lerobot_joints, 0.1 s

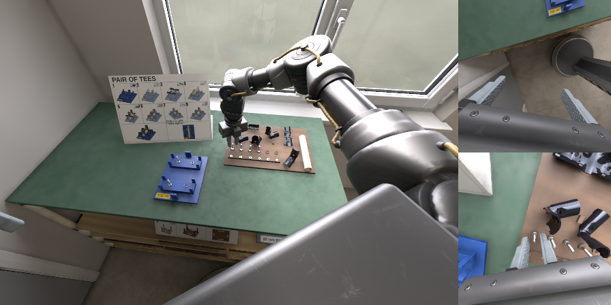R joints 93 24 -124 73 -59 12 -37, 605 -279 52, -1 0 -100, -3 -100 0, 22. L joints 137 42 -119 127 -73 29 -70, 420 290 334, 0 0 -100, -87 -50 0, 110. Torso joints 759. Base. Camera 119 -33 650, 57 -27 -77, -43 -90 0
{"right_j1.pos": 93.2, "right_j2.pos": 24.0, "right_j3.pos": -124.4, "right_j4.pos": 72.8, "right_j5.pos": -58.9, "right_j6.pos": 12.5, "right_j7.pos": -36.9, "right_grip.pos": 20, "left_j1.pos": 137.0, "left_j2.pos": 42.0, "left_j3.pos": -119.4, "left_j4.pos": 126.8, "left_j5.pos": -73.0, "left_j6.pos": 29.2, "left_j7.pos": -69.7, "left_grip.pos": 100, "t1.pos": 759.3, "forward.pos": 0.0, "left.pos": 0.0, "turn_left.pos": 0.0}

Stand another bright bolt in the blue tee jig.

{"right_j1.pos": 92.7, "right_j2.pos": 23.9, "right_j3.pos": -124.4, "right_j4.pos": 72.5, "right_j5.pos": -58.6, "right_j6.pos": 12.3, "right_j7.pos": -37.1, "right_grip.pos": 0, "left_j1.pos": 137.0, "left_j2.pos": 42.1, "left_j3.pos": -119.4, "left_j4.pos": 126.9, "left_j5.pos": -73.0, "left_j6.pos": 29.2, "left_j7.pos": -69.7, "left_grip.pos": 100, "t1.pos": 759.4, "forward.pos": 0.0, "left.pos": 0.0, "turn_left.pos": 0.0}
